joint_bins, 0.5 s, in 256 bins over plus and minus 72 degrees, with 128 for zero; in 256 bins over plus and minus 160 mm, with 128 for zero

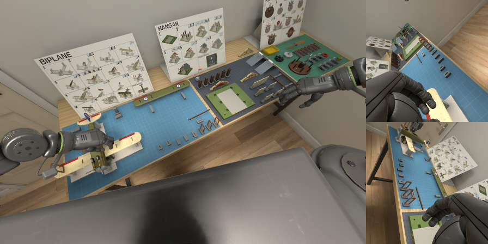R joints 72 114 -81 113 129 -66 -72, 301 -449 1046, 0 0 -100, 50 87 -1, 50, tips 13 8 104, 20 70 105, 5 70 105, -8 34 55, -18 33 50. L joints 40 91 -66 136 94 -37 -41, 320 232 948, 5 -2 -100, -28 96 -3, 14, tips 13 -26 105, 20 -52 106, 5 -53 105, -8 -34 55, -18 -33 49. Torso joints 773. Base. Head -12 62. Camera 114 -14 1424, 46 -10 -88, -22 -98 0

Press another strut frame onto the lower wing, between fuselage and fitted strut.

128 128 128 128 128 128 128 159 128 128 128 128 128 128 128 128 128 128 128 128 128 128 128 135 72 123 125 78 95 183 45 128 128 128 128 128 128 128 128 128 128 128 129 128 128 128 127 128 128 128 128 128
